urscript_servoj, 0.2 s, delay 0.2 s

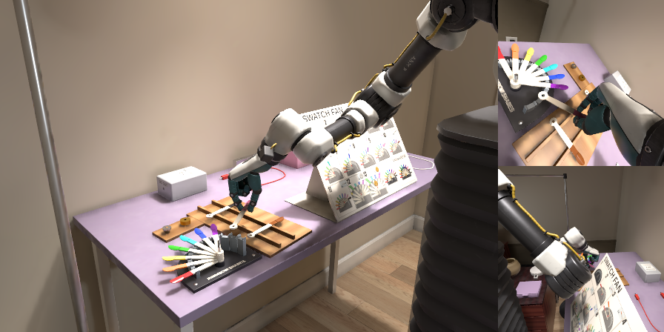R joints -20 41 110 3 -76 77, 327 -481 81, -2 1 -100, 52 -85 -2, 1, tips 15 35 124, 16 59 125, 7 44 71, -10 41 63, -21 39 57. Torso joints 444. Base. Camera 858 232 508, -57 -75 -34, -79 61 -1
servoj([-0.3454, 0.7134, 1.9177, 0.0473, -1.3303, 1.3401])
rq_move(252)
set_thumb([0.015, 0.035, 0.124])
set_index([0.016, 0.059, 0.125])
set_middle([0.007, 0.044, 0.071])
set_ring([-0.010, 0.041, 0.063])
set_little([-0.021, 0.039, 0.057])
set_torso([0.444])
set_base([0.000, 0.000, 0.0000])

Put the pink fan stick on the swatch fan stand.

servoj([-0.2720, 0.5889, 1.9299, -0.0400, -1.2500, 1.0948])
rq_move(255)
set_thumb([0.015, 0.039, 0.123])
set_index([0.016, 0.056, 0.124])
set_middle([0.007, 0.044, 0.072])
set_ring([-0.010, 0.041, 0.064])
set_little([-0.021, 0.039, 0.058])
set_base([0.000, 0.000, -0.0004])
